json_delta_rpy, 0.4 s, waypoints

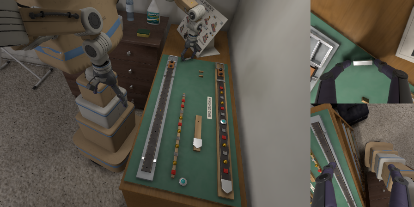R 308 -236 214, 0 1 -100, -100 1 0, 126, tips 0 -74 146, 0 74 147. L 433 453 29, 0 0 -100, 58 81 0, 57, tips 0 37 146, 0 -36 146. Base. Camera 673 -599 757, -26 59 -76, 89 45 4

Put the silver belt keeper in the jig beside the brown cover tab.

{"right": {"position": {"x": 0.2, "y": -0.7, "z": -0.3}, "index": {"index_x": 0.0, "index_y": -0.1, "index_z": 0.0}}, "left": {"position": {"x": -0.3, "y": 0.0, "z": -3.0}, "rotation": {"roll": 0.2, "pitch": -0.1, "yaw": -0.3}, "thumb": {"thumb_x": 0.0, "thumb_y": 0.2, "thumb_z": 0.1}, "index": {"index_x": 0.0, "index_y": 0.2, "index_z": 0.1}}, "base": {"forward": 0.0, "left": 0.1, "turn_left": 0.1}}
